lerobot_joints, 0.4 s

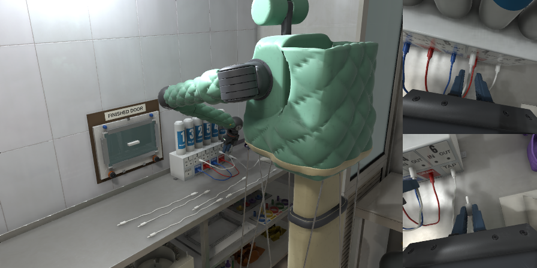R joints 61 71 -101 121 -145 51 -114, 604 -388 132, 40 3 -92, 8 -100 0, 12. L joints 78 -1 -117 89 -129 70 -69, 680 -247 123, 41 3 -91, 8 -100 0, 23. Torso joints 925. Base. Camera -764 1078 880, 75 -59 -31, -63 -78 -4
{"right_j1.pos": 61.3, "right_j2.pos": 71.3, "right_j3.pos": -100.8, "right_j4.pos": 120.9, "right_j5.pos": -144.7, "right_j6.pos": 51.5, "right_j7.pos": -113.6, "right_grip.pos": 11, "left_j1.pos": 78.1, "left_j2.pos": -1.2, "left_j3.pos": -116.9, "left_j4.pos": 88.9, "left_j5.pos": -128.6, "left_j6.pos": 70.1, "left_j7.pos": -69.0, "left_grip.pos": 21, "t1.pos": 925.2, "forward.pos": 0.0, "left.pos": 0.0, "turn_left.pos": 0.0}

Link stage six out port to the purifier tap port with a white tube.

{"right_j1.pos": 64.5, "right_j2.pos": 63.3, "right_j3.pos": -100.7, "right_j4.pos": 112.4, "right_j5.pos": -139.7, "right_j6.pos": 51.6, "right_j7.pos": -115.7, "right_grip.pos": 0, "left_j1.pos": 80.1, "left_j2.pos": 2.5, "left_j3.pos": -117.0, "left_j4.pos": 95.3, "left_j5.pos": -128.9, "left_j6.pos": 71.6, "left_j7.pos": -67.3, "left_grip.pos": 21, "t1.pos": 925.5, "forward.pos": -0.1, "left.pos": 0.0, "turn_left.pos": 0.0}
